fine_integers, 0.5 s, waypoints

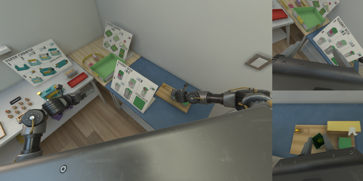R 480 -455 856, 54 -35 -77, -55 -83 0, 36. L 538 251 1024, 68 -46 -56, -31 -88 35, 110. Camera 117 -14 1625, 51 -11 -85, -21 -98 0
48004,-45478,85610,26643,-8066,9713,3648,53798,25079,102390,24248,-1957,11195,11000

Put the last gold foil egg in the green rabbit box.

53477,-42933,86412,26576,-10080,8864,3648,53798,25063,102393,24249,-1956,11195,11000
